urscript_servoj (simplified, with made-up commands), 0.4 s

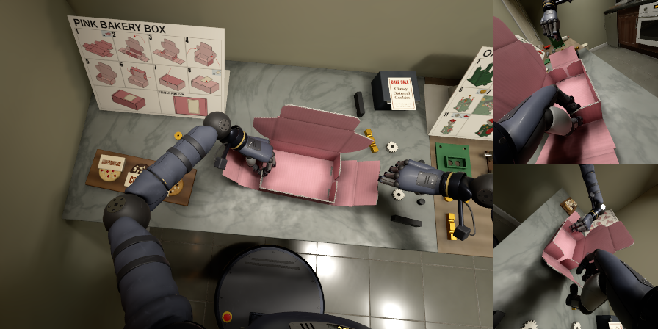R joints 22 63 -34 112 94 -55 -59, 450 -231 141, 20 10 -97, 16 98 13, 11, tips 18 28 107, 18 66 107, 6 44 74, -10 40 66, -21 39 60. L joints 49 36 -68 74 111 -69 -65, 471 118 48, -30 -16 -94, -4 99 -15, 0, tips 16 -40 124, 24 -52 125, 6 -53 126, -10 -43 56, -22 -42 51. Torso joints 844. Base. Camera 245 155 947, 26 1 -97, 10 -100 1
right: servoj([0.3839, 1.1055, -0.5924, 1.9495, 1.6366, -0.9550, -1.0276])
right: rq_move(225)
right: set_thumb([0.018, 0.028, 0.107])
right: set_index([0.018, 0.066, 0.107])
right: set_middle([0.006, 0.044, 0.074])
right: set_ring([-0.010, 0.040, 0.066])
right: set_little([-0.021, 0.039, 0.060])
left: servoj([0.8589, 0.6349, -1.1909, 1.2834, 1.9338, -1.1965, -1.1258])
left: rq_move(255)
left: set_thumb([0.016, -0.040, 0.124])
left: set_index([0.024, -0.052, 0.125])
left: set_middle([0.006, -0.053, 0.126])
left: set_ring([-0.010, -0.043, 0.056])
left: set_little([-0.022, -0.042, 0.051])
set_torso([0.844])
set_base([0.000, 0.000, 0.0000])

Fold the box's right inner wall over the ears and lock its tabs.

right: servoj([0.4444, 1.1131, -0.5861, 1.7803, 1.8136, -1.1814, -1.1256])
right: set_index([0.017, 0.066, 0.107])
right: set_little([-0.022, 0.039, 0.060])
left: servoj([0.8566, 0.6198, -1.1972, 1.2478, 1.9330, -1.2048, -1.1346])
left: set_thumb([0.015, -0.056, 0.117])
left: set_index([0.021, -0.043, 0.121])
left: set_middle([0.005, -0.042, 0.120])
set_base([0.000, 0.000, -0.0003])
